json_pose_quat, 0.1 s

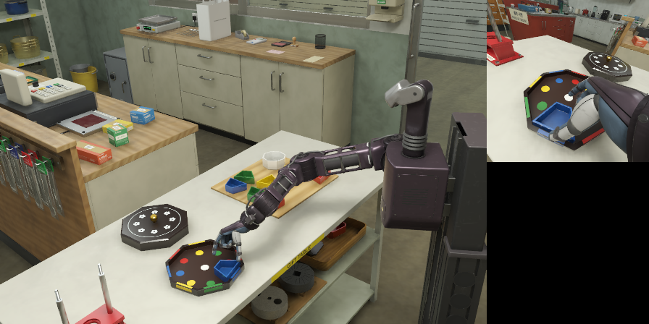R 587 154 76, 12 49 -86, 96 -29 -3, 49, tips 12 -3 105, 13 82 105, 5 36 60, -8 34 51, -18 33 47. Base. Camera 262 1317 1013, 19 -87 -46, -98 -19 -5
{"arm": {"position": [0.587, 0.154, 0.076], "rotation": [0.169, -0.779, -0.570, -0.201], "gripper": 0.049, "thumb": [0.012, -0.003, 0.105], "index": [0.013, 0.082, 0.105], "middle": [0.005, 0.036, 0.060], "ring": [-0.008, 0.034, 0.051], "little": [-0.018, 0.033, 0.047]}, "base": [0.000, 0.000, 0.000]}

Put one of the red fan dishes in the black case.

{"arm": {"position": [0.575, 0.124, 0.096], "rotation": [0.166, -0.780, -0.569, -0.201], "gripper": 0.050, "middle": [0.005, 0.036, 0.061], "ring": [-0.008, 0.034, 0.052], "little": [-0.017, 0.033, 0.049]}}
